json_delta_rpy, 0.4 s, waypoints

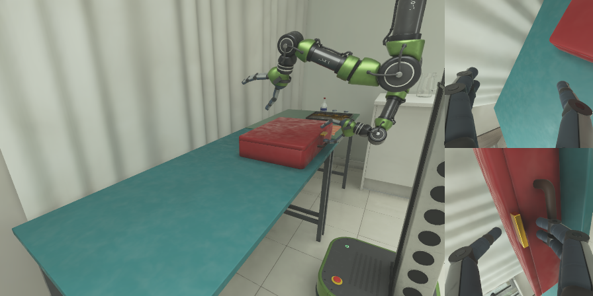R 338 -169 112, 93 0 -37, -37 17 -91, 58, tips 0 -38 145, 12 36 147, -12 37 147. L 539 222 358, 82 0 -58, -54 -34 -77, 126, tips 0 74 145, 12 -74 146, -12 -74 146. Base. Camera 60 1122 473, 57 -76 -33, -81 -59 -4

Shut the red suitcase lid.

{"right": {"position": {"x": -0.4, "y": -0.1, "z": 0.1}, "grip": 1.00, "thumb": {"thumb_x": 0.0, "thumb_y": -33.9, "thumb_z": 1.3}, "index": {"index_x": 0.0, "index_y": 42.9, "index_z": -2.2}, "middle": {"middle_x": 0.0, "middle_y": 41.0, "middle_z": -1.2}}, "left": {"position": {"x": -0.4, "y": 0.0, "z": 0.3}, "thumb": {"thumb_x": 0.0, "thumb_y": 0.4, "thumb_z": -0.1}, "index": {"index_x": 0.0, "index_y": 0.9, "index_z": 0.0}, "middle": {"middle_x": 0.0, "middle_y": 0.0, "middle_z": 0.1}}, "base": {"forward": -0.1, "left": 0.0, "turn_left": 0.0}}
